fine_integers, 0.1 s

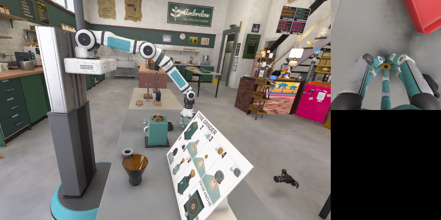R 717 52 19, 0 0 -100, -99 17 0, 18, tips 0 -17 147, 16 -5 146, 11 14 146, -10 13 147, -16 -6 146. Base. Camera 497 -1013 521, 5 94 -33, 100 -3 6
71746,5156,1889,-20270,23989,-42,1839,0,-1736,14663,1629,-538,14648,1073,1410,14645,-961,1342,14707,-1562,-576,14626,0,0,0

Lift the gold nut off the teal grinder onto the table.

71792,5151,1379,-20222,23973,-67,328,0,-363,13885,-175,-26,13631,237,-267,13544,-92,-361,13620,108,383,13546,-7,1,0
